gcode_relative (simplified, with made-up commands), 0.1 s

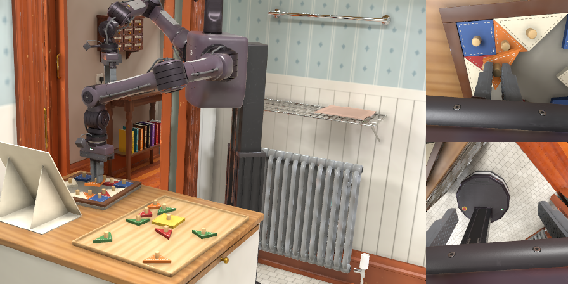R 423 -161 338, -4 3 -100, 10 -99 -4, 110. L 505 248 76, 0 0 -100, 71 -71 0, 11. Base. Camera 631 2052 682, -27 -93 -25, -96 27 5

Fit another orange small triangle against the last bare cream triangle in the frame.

T2 G91 G1 X16.5 Y-14.8 Z-0.4 A-0.1 B0.0 C-2.4 S0.4
